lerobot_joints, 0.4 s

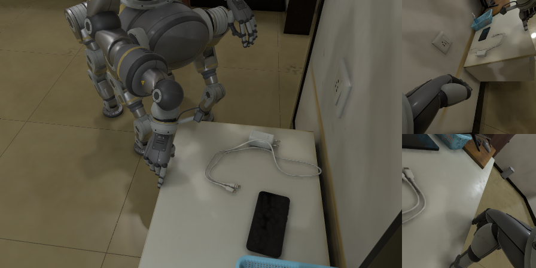R joints 45 14 -2 94 -11 -72 58, 614 -314 8, -14 10 -99, 61 -78 -17, 57, tips 13 -8 104, 10 87 104, 5 36 63, -9 33 56, -18 32 50. L joints -4 -3 -21 144 -26 -58 11, 402 92 156, -8 0 -100, -100 0 8, 9, tips 24 -68 76, 17 -90 104, 3 -89 105, -11 -90 102, -24 -88 86. Torso joints 11. Camera 1138 -594 704, -58 43 -70, 60 80 0
{"right_j1.pos": 44.6, "right_j2.pos": 13.5, "right_j3.pos": -1.8, "right_j4.pos": 93.5, "right_j5.pos": -11.4, "right_j6.pos": -72.0, "right_j7.pos": 58.3, "right_grip.pos": 71, "right_thumb_x.pos": 12.8, "right_thumb_y.pos": -8.4, "right_thumb_z.pos": 103.9, "right_index_x.pos": 10.0, "right_index_y.pos": 86.8, "right_index_z.pos": 104.2, "right_middle_x.pos": 4.9, "right_middle_y.pos": 36.3, "right_middle_z.pos": 62.9, "right_ring_x.pos": -8.6, "right_ring_y.pos": 33.2, "right_ring_z.pos": 56.2, "right_little_x.pos": -18.2, "right_little_y.pos": 32.5, "right_little_z.pos": 50.2, "left_j1.pos": -4.0, "left_j2.pos": -3.3, "left_j3.pos": -21.2, "left_j4.pos": 143.8, "left_j5.pos": -25.5, "left_j6.pos": -57.8, "left_j7.pos": 11.3, "left_grip.pos": 11, "left_thumb_x.pos": 23.9, "left_thumb_y.pos": -68.2, "left_thumb_z.pos": 75.9, "left_index_x.pos": 17.4, "left_index_y.pos": -89.7, "left_index_z.pos": 104.0, "left_middle_x.pos": 3.4, "left_middle_y.pos": -89.5, "left_middle_z.pos": 105.3, "left_ring_x.pos": -10.6, "left_ring_y.pos": -90.1, "left_ring_z.pos": 102.1, "left_little_x.pos": -23.6, "left_little_y.pos": -87.9, "left_little_z.pos": 85.6, "t1.pos": 11.4}

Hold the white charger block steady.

{"right_j1.pos": 44.4, "right_j2.pos": 14.1, "right_j3.pos": -1.5, "right_j4.pos": 99.5, "right_j5.pos": -9.6, "right_j6.pos": -76.2, "right_j7.pos": 55.9, "right_grip.pos": 43, "right_thumb_x.pos": 12.8, "right_thumb_y.pos": 3.3, "right_thumb_z.pos": 97.9, "right_index_x.pos": 13.1, "right_index_y.pos": 75.7, "right_index_z.pos": 99.4, "right_middle_x.pos": 4.8, "right_middle_y.pos": 36.8, "right_middle_z.pos": 63.2, "right_ring_x.pos": -8.6, "right_ring_y.pos": 33.3, "right_ring_z.pos": 56.1, "right_little_x.pos": -18.0, "right_little_y.pos": 32.4, "right_little_z.pos": 50.7, "left_j1.pos": -4.0, "left_j2.pos": -3.3, "left_j3.pos": -21.2, "left_j4.pos": 143.7, "left_j5.pos": -25.4, "left_j6.pos": -57.9, "left_j7.pos": 11.3, "left_grip.pos": 9, "left_thumb_x.pos": 23.8, "left_thumb_y.pos": -70.4, "left_thumb_z.pos": 73.2, "left_index_x.pos": 17.7, "left_index_y.pos": -89.0, "left_index_z.pos": 104.3, "left_middle_x.pos": 3.4, "left_middle_y.pos": -89.5, "left_middle_z.pos": 105.3, "left_ring_x.pos": -10.6, "left_ring_y.pos": -90.1, "left_ring_z.pos": 102.1, "left_little_x.pos": -23.6, "left_little_y.pos": -87.9, "left_little_z.pos": 85.8, "t1.pos": 11.4}
